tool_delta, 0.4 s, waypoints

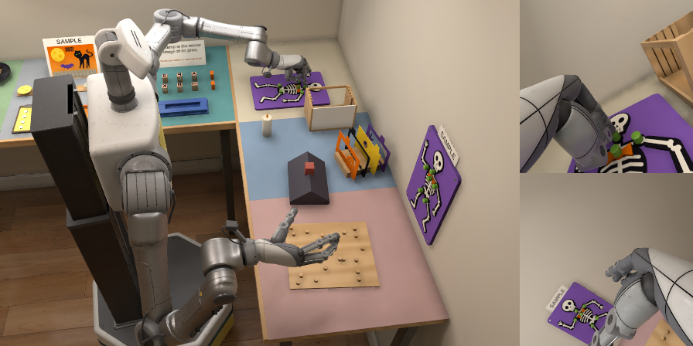R 123 938 669, 68 -3 73, 73 0 -68, 104, tips 9 -10 133, 25 112 135, 7 113 135, -11 113 131. L 173 1193 1530, 45 89 2, -87 44 -23, 0, tips 22 -47 87, 19 -50 134, 6 -47 81, -11 -43 71. Base. Camera 1233, 0 75 66, 100 0 0

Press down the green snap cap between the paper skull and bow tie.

R500500499500500500500 L498507513500500500500t500500500i500498500m500500500r500500500 B500500500
